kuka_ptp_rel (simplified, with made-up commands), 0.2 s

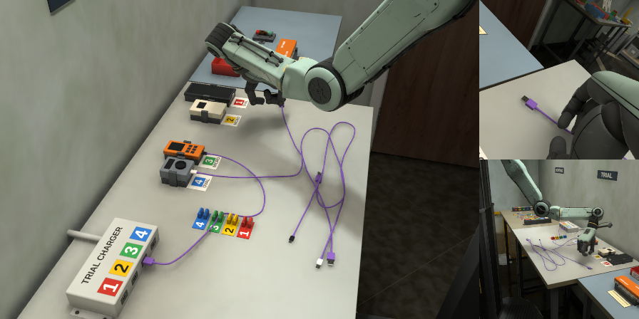R joints 6 27 66 -36 -111 121, 583 -179 895, 5 -9 -99, -67 -74 3, 5, tips 22 39 129, 24 74 131, 8 52 89, -13 48 80. Torso joints 766. Base. Camera -110 768 1620, 50 -60 -62, -76 -65 1

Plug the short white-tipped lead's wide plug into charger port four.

PTP_REL {A1 4.28, A2 4.20, A3 -8.02, A4 0.98, A5 -0.02, A6 6.45}
GRIP(4.7)
